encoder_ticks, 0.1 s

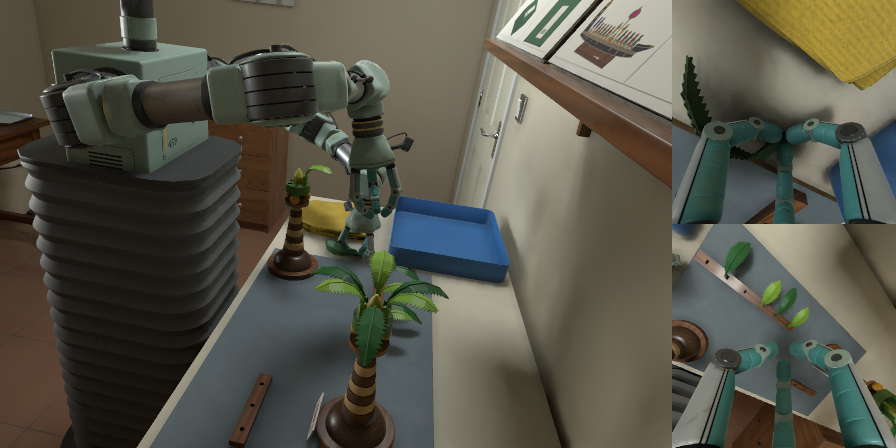R joints 106 15 -100 96 -123 103 -52, 534 -37 273, 25 -9 -97, 16 -98 13, 16, tips 0 -16 147, 14 8 147, -14 8 146. L joints 61 43 -82 94 -141 95 89, 492 253 0, 1 0 -100, 39 92 0, 8, tips 0 11 131, 11 -5 131, -11 -5 131. Torso joints 430. Base. Camera 571 -909 648, -12 89 -43, 98 18 10
3254,2221,912,3142,654,3219,1454,16,0,-16,147,14,8,147,-14,8,146,2740,2540,1120,3116,442,3130,3066,8,0,11,131,11,-5,131,-11,-5,131,430,0,0,2048

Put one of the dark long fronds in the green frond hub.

3254,2221,912,3142,654,3220,1454,16,0,-16,147,13,8,147,-14,8,146,2749,2545,1120,3125,445,3139,3065,0,0,11,131,8,-4,129,-8,-4,130,430,0,0,2048
